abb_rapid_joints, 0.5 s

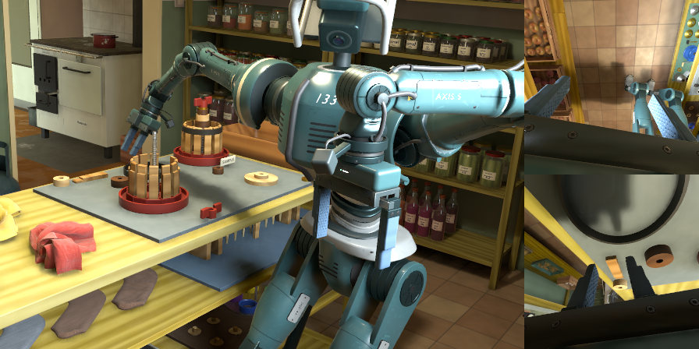R joints 6 102 -102 44 40 64 61, 120 -812 892, 50 -5 -87, -10 99 -11, 40. L joints -20 117 26 96 115 -91 17, 410 430 1100, 0 0 -100, 0 -100 0, 110. Torso joints 389. Base. Camera 1024 998 1446, -60 -75 -29, -79 61 6
T_ROB_R: MoveAbsJ [6.0,102.4,-101.6,43.7,40.0,63.6,60.5], vmax, fine, tool0;
T_ROB_R: g_MoveTo 39.6;
T_ROB_L: MoveAbsJ [-20.4,116.7,26.4,96.5,115.1,-90.7,17.4], vmax, fine, tool0;
T_ROB_L: g_MoveTo 110.0;
Set_torso [388.6];
Set_base [0.0,0.0,0.0];

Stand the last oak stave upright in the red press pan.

T_ROB_R: MoveAbsJ [-6.1,97.3,-61.5,39.9,-0.9,52.0,83.9], vmax, fine, tool0;
T_ROB_L: MoveAbsJ [-20.3,116.6,26.4,96.5,115.1,-90.8,17.5], vmax, fine, tool0;
